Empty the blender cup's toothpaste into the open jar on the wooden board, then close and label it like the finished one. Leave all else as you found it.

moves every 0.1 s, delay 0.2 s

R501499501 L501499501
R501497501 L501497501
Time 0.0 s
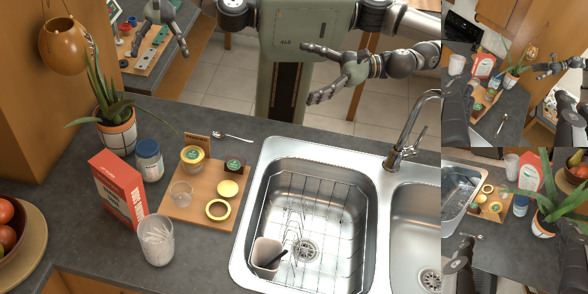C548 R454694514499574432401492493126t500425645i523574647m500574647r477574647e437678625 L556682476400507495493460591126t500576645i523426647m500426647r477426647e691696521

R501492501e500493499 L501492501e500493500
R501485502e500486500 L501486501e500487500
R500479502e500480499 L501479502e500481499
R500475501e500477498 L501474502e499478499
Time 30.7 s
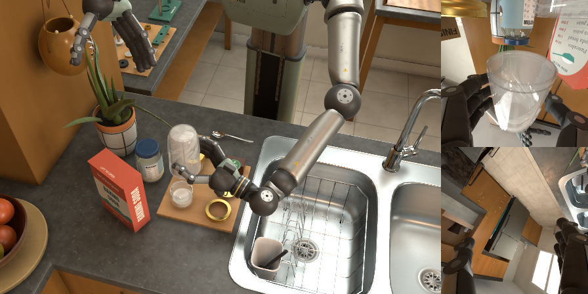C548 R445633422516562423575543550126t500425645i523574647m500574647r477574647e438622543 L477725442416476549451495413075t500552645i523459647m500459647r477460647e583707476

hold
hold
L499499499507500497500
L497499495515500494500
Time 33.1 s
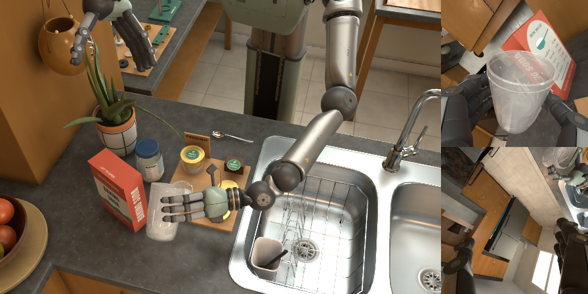C548 R445633422516562423575543550126t500425645i523574647m500574647r477574647e438622543 L466734405401503484490569572075t500552645i523459647m500459647r477460647e582712479

L496507485531480505500
L494506487529479506500
L490505490524476504500
L487505493518474501500
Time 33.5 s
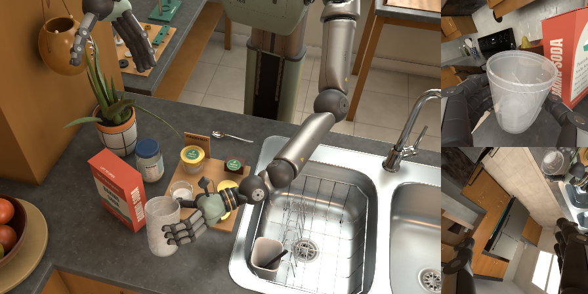C548 R445633422516562423575543550126t500425645i523574647m500574647r477574647e438622543 L465739396409513462466526590075t500552645i523459647m500459647r477460647e578719485

L491510497511482500500e478507511
L496514500e489500503
L501511500500498499500e494498500
L501505501499499500500
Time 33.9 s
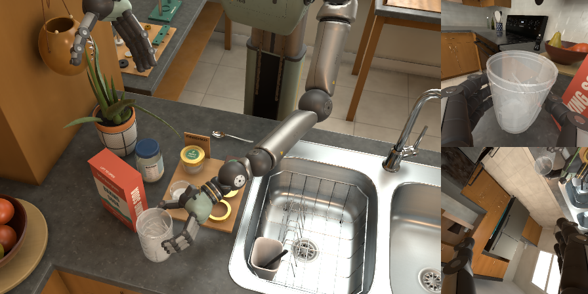C548 R445633422516562423575543550126t500425645i523574647m500574647r477574647e438622543 L461743392424524440438500579075t500552645i523459647m500459647r477460647e569725492

hold
hold
hold
hold
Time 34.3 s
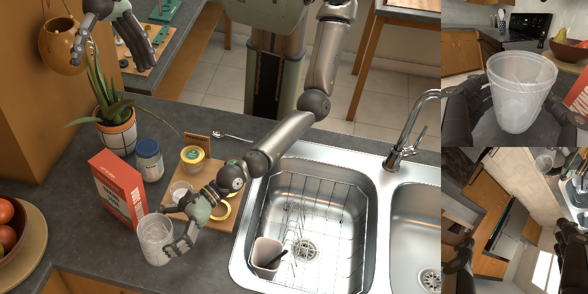C548 R445633422516562423575543550126t500425645i523574647m500574647r477574647e438622543 L461746392425524438436500577075t500552645i523459647m500459647r477460647e568726493

Lt500479499i500509499m500515498r500509499
Lt500481499i500506500m500512499r500506500
Lt500492503i500489502m500499503r500488502
Lt500508504i500464498m500482503r500467500
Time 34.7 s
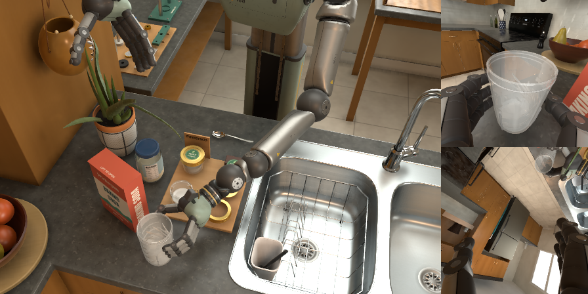C548 R445633422516562423575543550126t500425645i523574647m500574647r477574647e438622543 L461747392425524438437500577075t500552645i523459647m500459647r477460647e568726493

Lt500518502i500448487m500476501r500451490
Lt500524498i500454483m500474497r500453482
Lt500516498i500477488m500482497r500469483
Lt500509498i500488491
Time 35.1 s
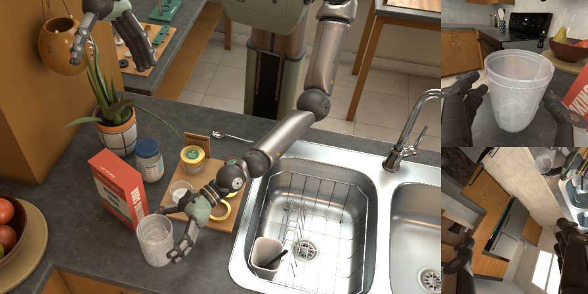C548 R445633422516562423575543550126t500425645i523574647m500574647r477574647e438622543 L461747392425524438437500577096t500557648i523427646m500444650r477430647e568726493

Lt500505499i500493494r500493494
Lt500504498
Lt500502499
Lr500496497
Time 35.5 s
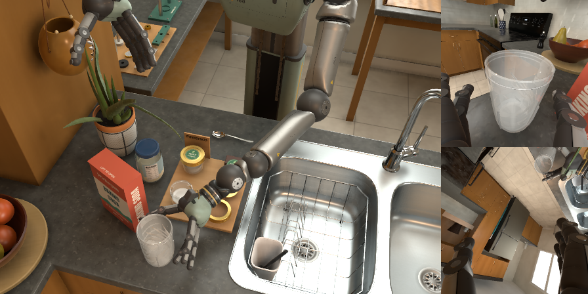C548 R445633422516562423575543550126t500425645i523574647m500574647r477574647e438622543 L461747392425524438437500577126t500573646i523402633m500426647r477399631e568726493

Lr500496496
Lr500497497
hold
hold
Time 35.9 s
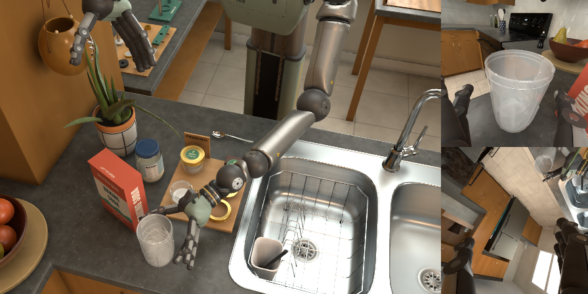C548 R445633422516562423575543550126t500425645i523574647m500574647r477574647e438622543 L461747392425524438437500577126t500575645i523397629m500426647r477398630e568726493

L505496505t500496500m500504500
L513492512t500493500m500508500
L522485520501499499500t500490500m500510500
L528476526502498498500t500489499m500510499
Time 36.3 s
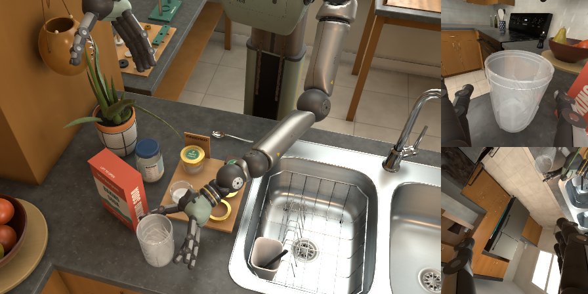C548 R445633422516562423575543550126t500425645i523574647m500574647r477574647e438622543 L461746392425524438437500577126t500575645i523397629m500426647r477397629e569726493

L525465527505494495500t500491499m500510499e524509507
L517456525509489491500t500492500m500509500e506500499
L509458522511487489500t500494500m500504500e490494494
L506468518509487490500t500500501m500502500
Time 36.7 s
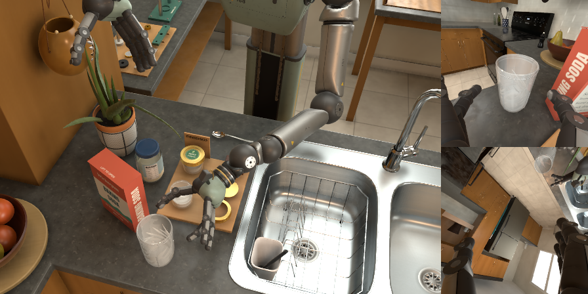C548 R445633422516562423575543550126t500425645i523574647m500574647r477574647e438622543 L472737402429529436433499574104t500562645i523397629m500440647r477397629e581733498

L504481511506491494500t500496501i500503503m500515500r500503503
L502491505t500503500i500501500m500501500r500500501
L502498502501499499500t500498499
Lt500496500m500501500
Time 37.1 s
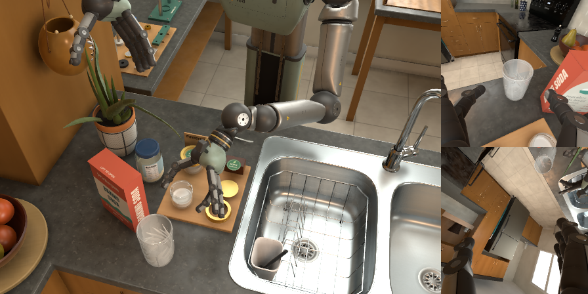C548 R445633422516562423576543550126t500425645i523574647m500574647r477574647e438622543 L476724409445546430421500562094t500559646i523397629m500447647r477398629e577731496

L500499501t500497499i500496496m500497499r500499499
Li500496496
Lm500496500 B500501505
B500505518
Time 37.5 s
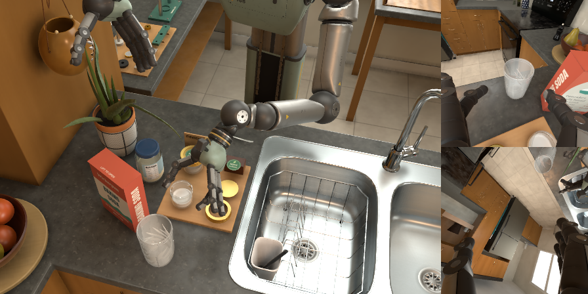C548 R445633422516562423575543550126t500425645i523574647m500574647r477574647e438622543 L476723409446547430421500561089t500556645i523402633m500449647r477399631e577731496

B500509535
Li500496496 B500513551
B500516562
B500518566
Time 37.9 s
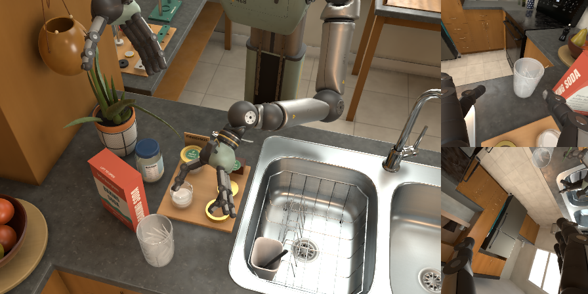C548 R454633417520561424573543553126t500425645i523574647m500574647r477574647e443622537 L486723406450547427418501557093t500556645i523402633m500445647r477399630e583731497

Li500496496 B500518565
Li500494494 B499515557
B499512547
B500508531
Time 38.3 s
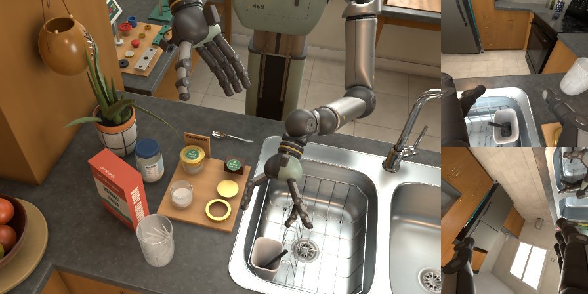C548 R493633402532562428563543565126t500425645i523574647m500574647r477574647e462622516 L526724395463547420409500542092t500556645i523402633m500445647r477399630e608731504

Li500496496 B500503514
hold
hold
hold
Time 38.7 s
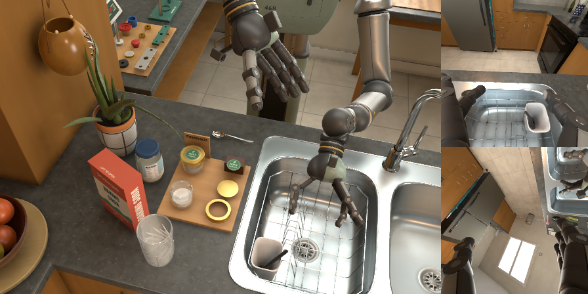C548 R522632396540562433554543572126t500425645i523574647m500574647r477574647e474622508 L555723394472547416405500531093t500556645i523401632m500445647r477399630e620731510

hold
Li500496496
hold
hold
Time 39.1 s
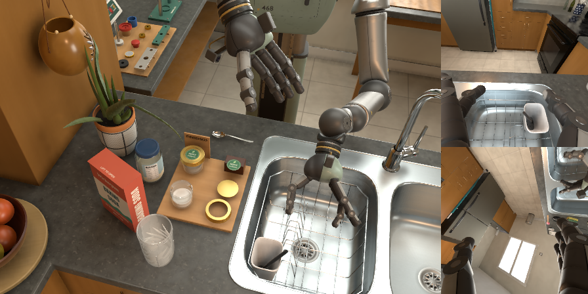C548 R520633396541562433555543572126t500425645i523574647m500574647r477574647e473622508 L553723394473547416405500531093t500556645i523402633m500445647r477399630e619731509

hold
Li500496496
R500501503t500501500i500499500m500499500r500499500
R499510507503503499500t500505500i500495500m500495500r500495500
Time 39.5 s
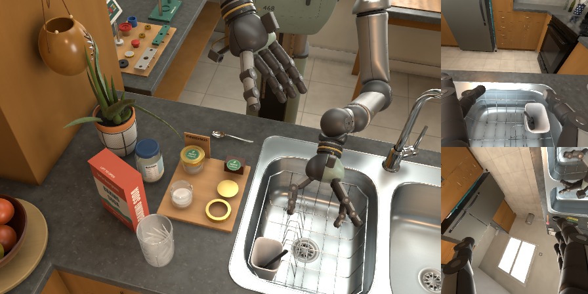C548 R520633396541562433555543572126t500425645i523574647m500574647r477574647e474622508 L554723394473547416405500531093t500556645i523402633m500445647r477399630e619731509

R497522511508506497500t500508500i500492500m500492500r500492500
R495536516512508496500t500510500i500490500m500490500r500490500 Li500496496
R494546520515511495500t500502501i500499500m500499500r500499500e483511499
R493551521516513495500t500509502i500497501m500497501r500497501e482507503
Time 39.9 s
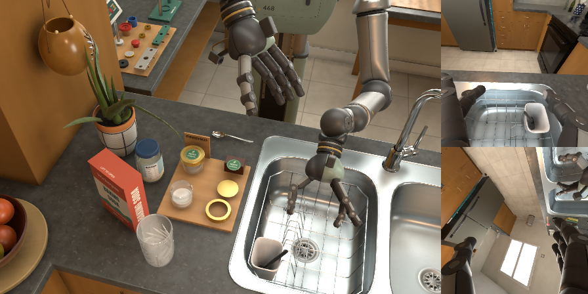C548 R520638398539565434558538572122t500429645i523569647m500569647r477569647e471624507 L554723394473547416405500531093t500556645i523402633m500445647r477399630e619731509

R493551522517514495500t500498499i500499499m500499499r500499499e486505504
R494551523516514496500t500501498i500497499m500497499r500497499e491507500 Li500496496
R494551522516514497500t500501498i500498499m500498499r500498499e494509498
R494552521516515497500t500505501i500498501m500498501r500498501e496510497
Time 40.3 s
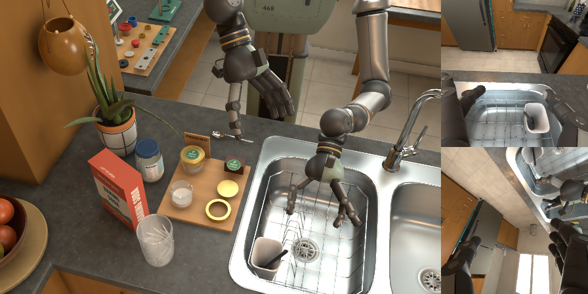C548 R517659406533576444573517566110t500436647i523564647m500564647r477564647e462628508 L554723394473547416405500531093t500556645i523402633m500445647r477399630e619731509

R493551521515516497500t500515502i500492501m500492501r500492501e498507497
R493551521515516498500t500501500i500499500m500499500r500499500e500509496 Li500496496
R494550521514516499500t500504500i500497500m500497500r500497500e502509495
R494552522514517500500t500494498i500504499m500504499r500504499e504511493
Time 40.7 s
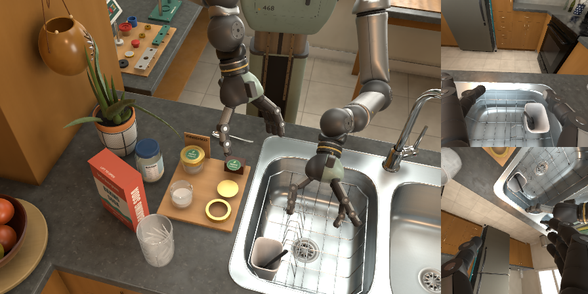C548 R514682415526587457587499549103t500439646i523560647m500560647r477560647e458631508 L554724394473547416405500531093t500556645i523403634m500445647r477399630e619731509

R494551522514517500500e506510493
R494552521514517501500t500496499e508515491 Li500496497
R494550521513517502500e509518490
R494551521512518502500e510516490
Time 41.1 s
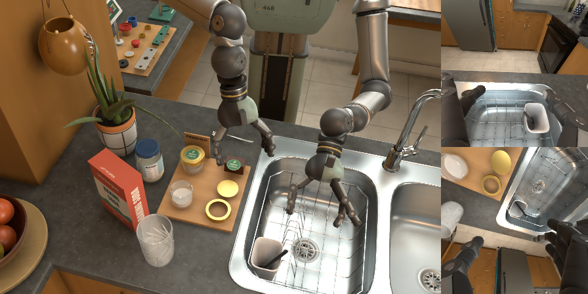C548 R512705425517594471596490525104t500439645i523560647m500560647r477560647e458635506 L554723394473547416405500531093t500556645i523403634m500445647r477399630e619731509

R494551521511518503500e511517490 Li500496496
R494550521511518504500e513522489
R494550521511517504500e517519489 Li500496497
R495540516508514503500e515515491 Li500497498
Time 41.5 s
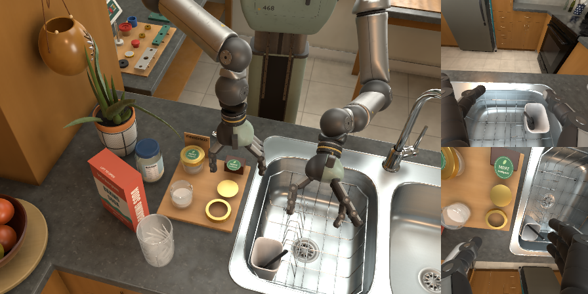C548 R509725432510598485600490500106t500437645i523561646m500561646r477561646e461642503 L554723394473547416405500531093t500556645i523400632m500445647r477399630e619731509

R496529512506510503500 Li500496497
R498515508503505502500 Li500499499
hold
hold
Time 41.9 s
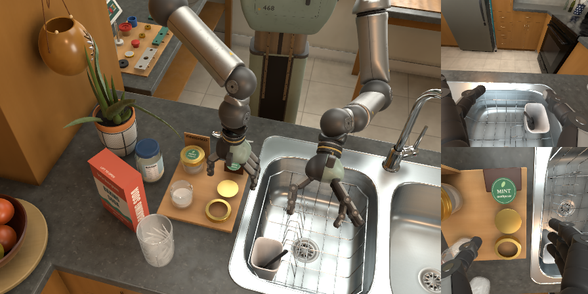C548 R507746441502600499597498475106t500437645i523561646m500561646r477561646e466649499 L554723394473547416405500531093t500556645i523398630m500445647r477399630e619731509

hold
hold
hold
R501499500
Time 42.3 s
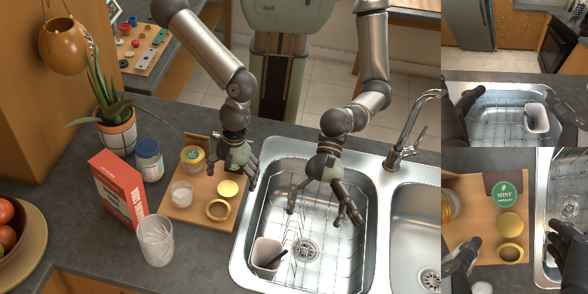C548 R506747441501600500597499474106t500437645i523561646m500561646r477561646e467650499 L554723394473547416405500531093t500556645i523398629m500445647r477399630e620731510

hold
R501499500
R500499501
hold
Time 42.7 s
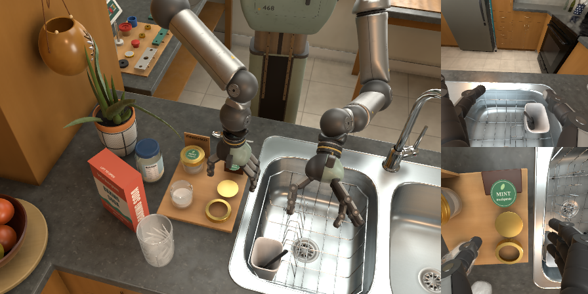C548 R507747441501600500597499474106t500437645i523561646m500561646r477561646e467650499 L554723394473547416405500531093t500556645i523398629m500445647r477399630e620731510

R500500502t500504500i500498500m500498500r500498500
R499505502t500507500i500494500m500494500r500494500
R498512503t500510500i500491500m500491500r500491500
R496518503t500510500i500489500m500489500r500489500
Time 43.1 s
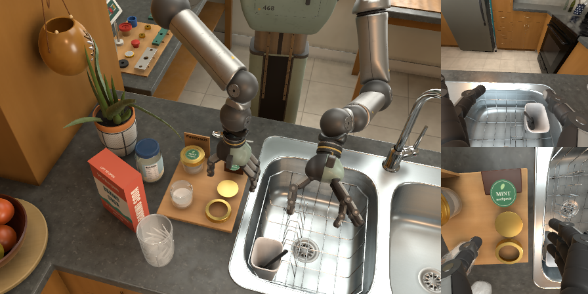C548 R507747441501600500597499474106t500438645i523561646m500561646r477561646e467650499 L554723394473547416405500531093t500556645i523398629m500445647r477399630e620731510

R496520503i500489500m500489500r500489500
R498520502t500506500i500488500m500488500r500488500
R500516502t500505500i500488500m500488500r500488500
R501512502t500506500i500488500m500488500r500488500
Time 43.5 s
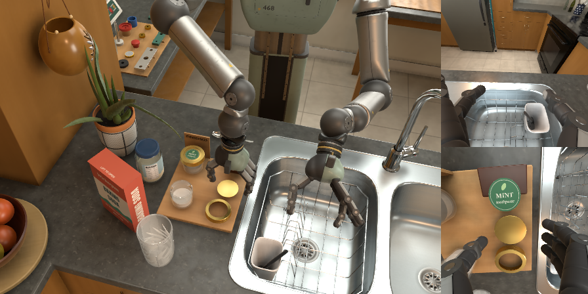C548 R505754441501600500597499474084t500448645i523550646m500550646r477550646e466654498 L554723394473547416405500531093t500556645i523398629m500445647r477399630e620731510

R500507501t500508500i500488500m500488500r500488500
Rt500509500i500488500m500488500r500488500
Rt500509500i500495500m500495500r500495500
Rt500499500i500495500m500501500r500495500
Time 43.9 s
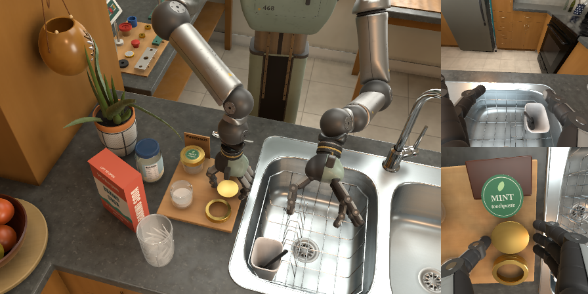C548 R505760442501600500597499474065t500453645i523536646m500536646r477536646e467658498 L554723394473547416405500531093t500556645i523398629m500445647r477399630e619731510

Rt500501500i500501500m500498500r500501500
R500500501t500503500i500499500m500496500r500499500
hold
hold
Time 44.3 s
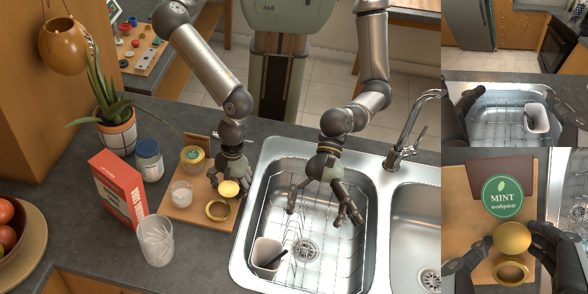C548 R505760442501600499597499474061t500456645i523529646m500534647r477529646e467658498 L554723394473547416405500531093t500556645i523398629m500445647r477399630e620731510

Ri500499500m500496499r500499500
R500498502t500504499m500495499
R500493502
R499487501
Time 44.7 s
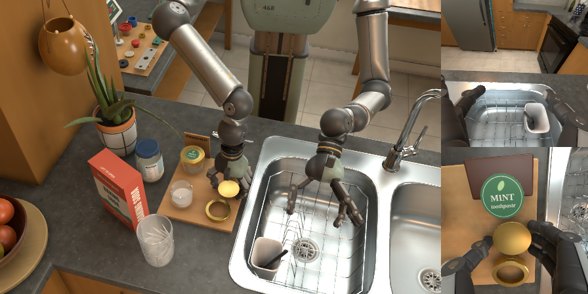C548 R505761442501600500597499474060t500456645i523529646m500534647r477529646e467658498 L554723394473547416405500531093t500556645i523398629m500445647r477399630e620731510

R496478500
R490470499
R479467496
R469469494e490482507
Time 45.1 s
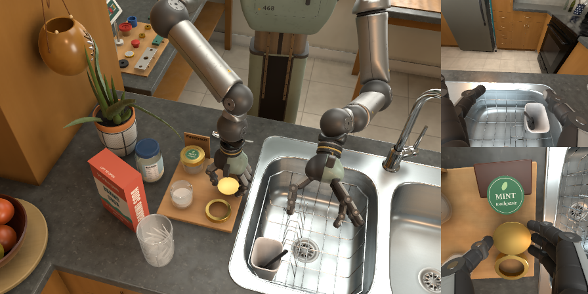C548 R504755441501600500597499474059t500457645i523528646m500534647r477528646e466655498 L554723394473547416405500531093t500556645i523398629m500445647r477399630e620731510

R461472491501501500500e491484507
R458478491e492489506
R457487490
R457494490
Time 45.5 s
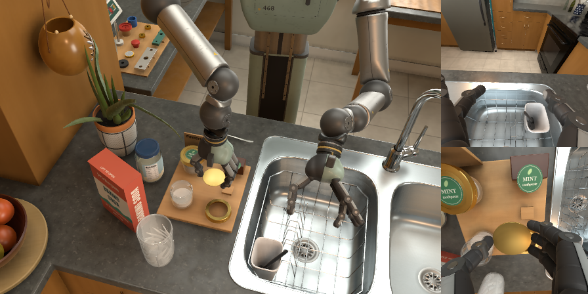C548 R492742438501600500596499474059t500457645i523528646m500534647r477528646e460647502 L554723394473547416405500531093t500556645i523398629m500445647r477399630e619731510

R464501492
R475505495
R488503498
R496500500
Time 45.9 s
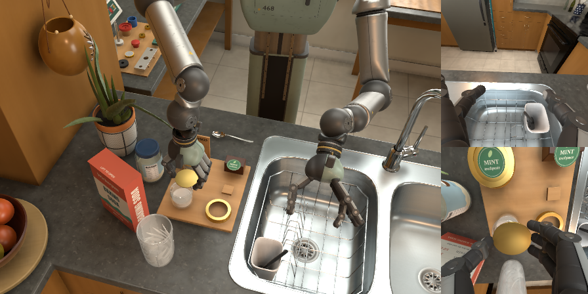C548 R475740434502600500596498473059t500457645i523528646m500534647r477528646e457647504 L554723394473547416405500531093t500556645i523398629m500445647r477399630e619731509

hold
R501499502
R501500502
R502504502
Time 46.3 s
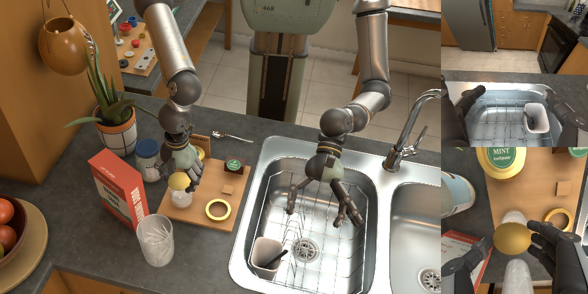C548 R471741433501600500596499473059t500457645i523528646m500534647r477528646e456648504 L554723394473547416405500531093t500556645i523398629m500445647r477399630e619731509

R503509501
R504512501
R503512501
R502509502
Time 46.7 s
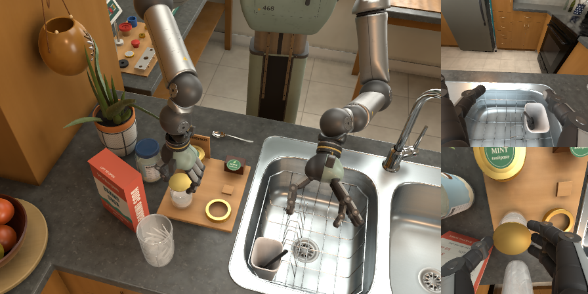C548 R472743433501600500596499473059t500457645i523528646m500534647r477528646e456649503 L554723394473547416405500531093t500556645i523398629m500445647r477399630e619731509

R501507502
R501504502
R500502501
hold
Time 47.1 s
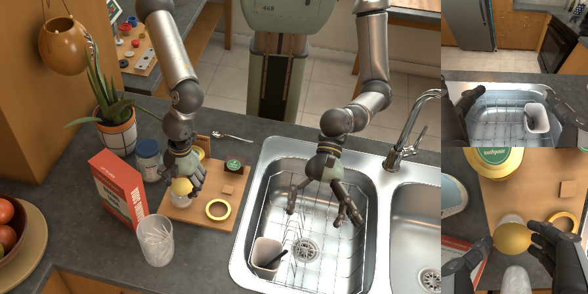C548 R473747433501600500596499473059t500457645i523528646m500534647r477528646e457651503 L554723394473547416405500531093t500556645i523398629m500445647r477399630e619731509

hold
R501499502
hold
Rt500502500m500496499
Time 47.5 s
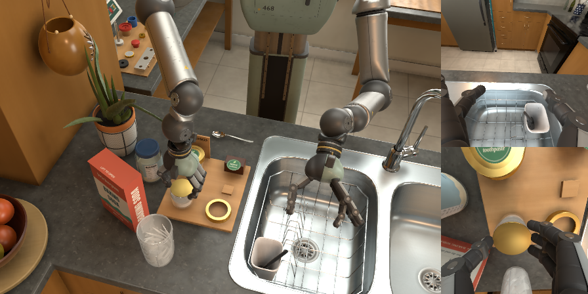C548 R472748433501600500596499473059t500457645i523528646m500534647r477528646e457652502 L554723394473547416405500531093t500556645i523398629m500445647r477399630e619731509

Rt500501500m500499500
R500500501t500499500m500501500
Ri500501500r500501500
R501498502t500499500i500502500m500501500r500502500
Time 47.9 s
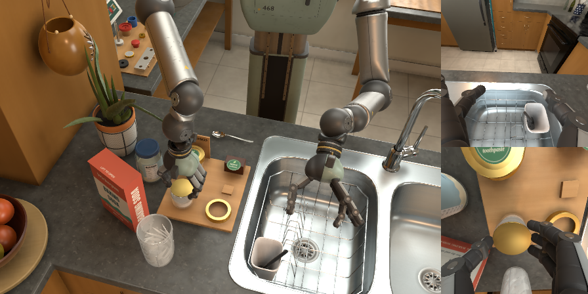C548 R473748433501600500596499473060t500457645i523528646m500534647r477528646e457652502 L554723394473547416405500531093t500556645i523398629m500445647r477399630e619731509

R501492502t500498500m500501500
R501486502500498500500t500496500i500504500m500503500r500504500
R504481500500491500500t500493500i500509500m500508500r500509500
R508482499500483501500t500491500i500515500m500511500r500515500
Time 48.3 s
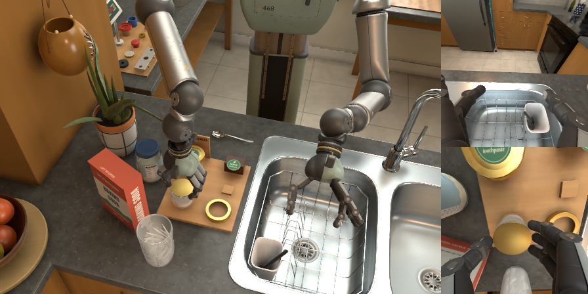C548 R473747433501600500596499473062t500456645i523530646m500536647r477530646e457651503 L554723394473547416405500531093t500556645i523398629m500445647r477399630e619731509

R513489497500472501500t500489500i500518500m500513500r500518500e518489495
R516499496501463501500t500489500i500517500m500512500r500517500
R518503494501460501500t500488500i500514500m500512500r500514500
R518505494500460500500t500488500i500513500m500512500r500513500e521506491
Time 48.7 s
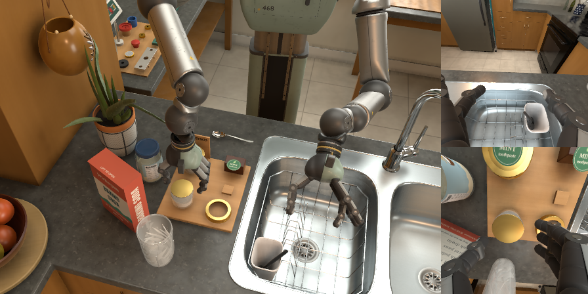C548 R476741432501600500600499499081t500447645i523543647m500546647r477543647e460646502 L554723394473547416405500531093t500556645i523398629m500445647r477399630e619731509

R518504495500459500500e518509492
R517504496501458500500t500496500m500505499e520510492
R518504496501458501500e523510492
R518504495500459501500t500502500e522508493
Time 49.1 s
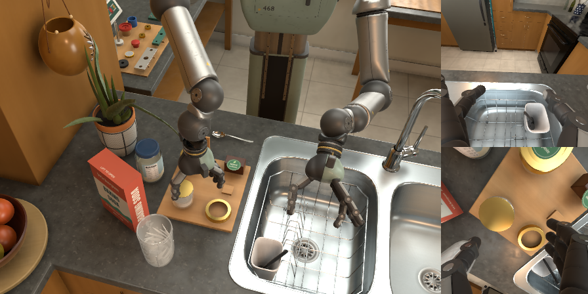C548 R483743429501600500583499555108t500434645i523560647m500560647r477560647e468647499 L554723394473547416405500531093t500556645i523398629m500445647r477399630e619731509

R518504495500460500500t500502500e523510493
R518504495501461500500t500503500e525513493
R517505496501468500500e525512494
R516503496500478500500e523510495
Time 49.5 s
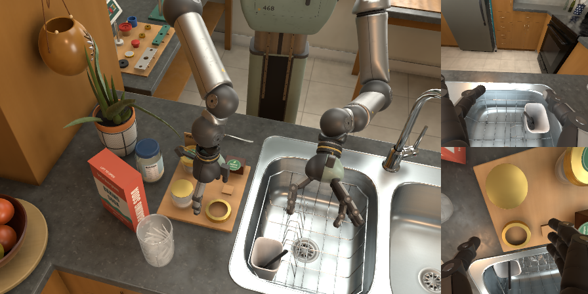C548 R491745426500600501535499594109t500435645i523561647m500561646r477561647e476649497 L554723394473547416405500531093t500556645i523398629m500445647r477399630e619731509

R510502498500488500500e517507497
Re509506498
hold
R499498502
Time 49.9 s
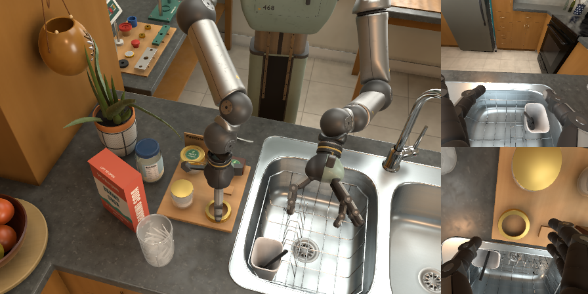C548 R497747423500600501501499600107t500437645i523561647m500562646r477561647e484652495 L554723394473547416405500531093t500556645i523398629m500445647r477399630e620731510

hold
R500500503t500501500i500499500m500498500r500499500
R500506503t500505500i500496500m500494500r500495500
R500514503t500508500i500492500m500491500r500492500
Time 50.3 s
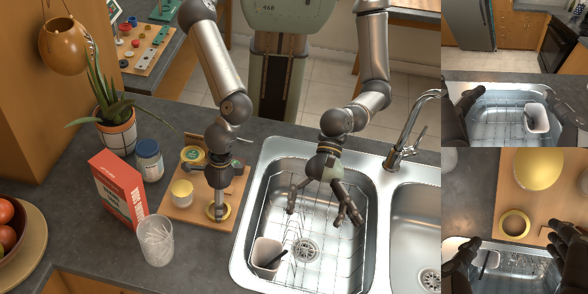C548 R497747423500600501501499600107t500437645i523561647m500562646r477561647e484653495 L554723394473547416405500531093t500556645i523398629m500445647r477399630e620731510

R501520504t500511500i500490500m500489500r500490500e504521497
R500522504t500509500i500489500m500489500r500489500e504521498
R499520503t500507500i500489500m500489500r500489500
R500515502t500506500i500489500m500488500r500489500
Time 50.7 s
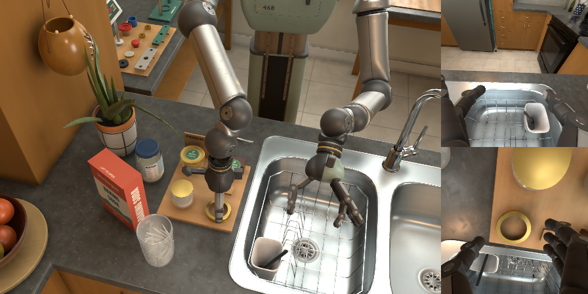C548 R497752424500600501501499600092t500444645i523554647m500553646r477554647e484657494 L554723394473547416405500531093t500556645i523398629m500445647r477399630e620731510

R500510502t500506500i500488500m500488500r500488500
R500506502t500507500i500488500m500488500r500488500
R500502502t500509500i500489500m500495500r500490500
Rt500497500i500495500m500501500r500495500
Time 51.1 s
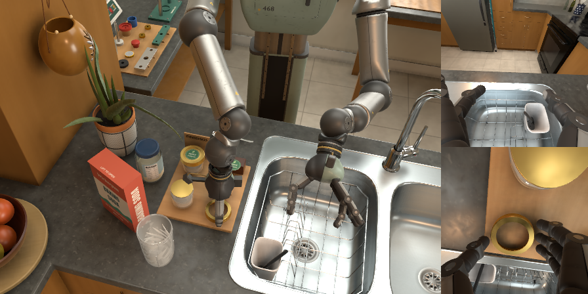C548 R497760424500600502501498600071t500451645i523541647m500540646r477541647e484662494 L554723394473547416405500531093t500556645i523398629m500445647r477399630e619731509

Rt500501500i500500499m500499500r500500499
Rt500504500i500499500m500496500r500500499
Rt500509500i500498500m500495500r500498500
Rt500509500i500497500m500495500r500497500
